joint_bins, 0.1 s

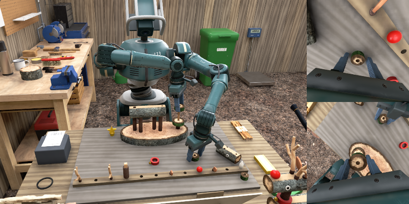R joints 111 -4 -99 88 -72 74 -149, 378 134 1022, 7 12 -99, 86 -51 0, 47. L joints 92 22 -112 58 -68 78 -121, 566 167 877, -15 -9 -99, 47 -88 1, 54. Torso joints 385. Base. Camera 1350 -120 1556, -88 12 -46, 13 99 1

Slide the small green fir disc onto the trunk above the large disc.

128 128 128 128 128 128 128 87 128 129 128 129 128 128 128 32 128 128 128 128
